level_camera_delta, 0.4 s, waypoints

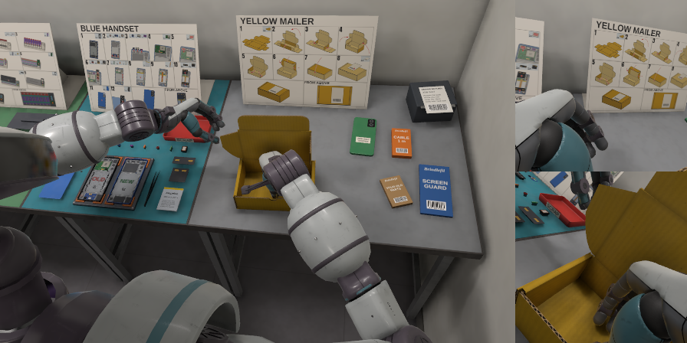R -51 957 668, -1 100 3, -17 -3 99, 24, tips 21 36 153, 30 80 155, 5 80 154. L -209 856 807, 64 77 -8, -11 -1 -99, 36, tips 21 -29 153, 30 -86 155, 6 -86 155. Base. Camera 986, -8 79 60, 99 10 0

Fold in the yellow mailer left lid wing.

R499518499500500500499t500500500i500500500m500501500 L500500499501499500501t500499500i500501500m500500500
